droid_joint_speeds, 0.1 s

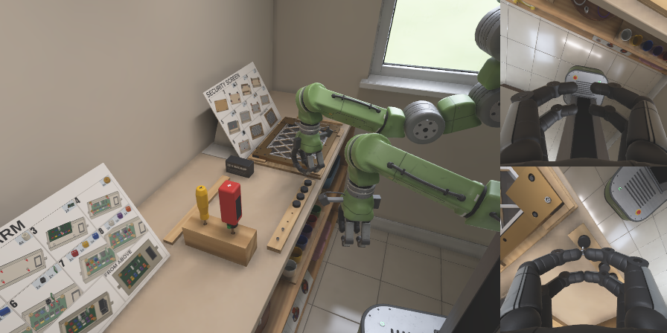R joints -2 -10 64 52 50 -134 -81, 514 -182 74, 0 1 -100, -69 73 0, 3, tips 18 -10 131, 18 9 131, -18 6 129, -18 -6 130. L joints -21 -52 93 59 136 125 -104, 374 84 72, 0 0 -100, 16 -99 0, 16, tips 18 16 131, 18 -16 131, -18 -16 131, -18 16 131. Torso joints 784. Base. Camera 467 685 676, 22 -80 -56, -97 -24 -3

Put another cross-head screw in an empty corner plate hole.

[0.56, -0.13, 0.09, 0.10, 0.11, -0.12, -0.36, 1.00, 0.000, 0.000, 0.000, 0.000, 0.000, 0.000, 0.000, 0.000, 0.000, 0.000, 0.000, 0.000, 0.00, 0.00, 0.00, 0.00, 0.00, 0.00, 0.00, 0.87, 0.000, 0.000, 0.000, 0.000, 0.000, 0.000, 0.000, 0.000, 0.000, 0.000, 0.000, 0.000, 0.000, 0.000, 0.000, 0.00]
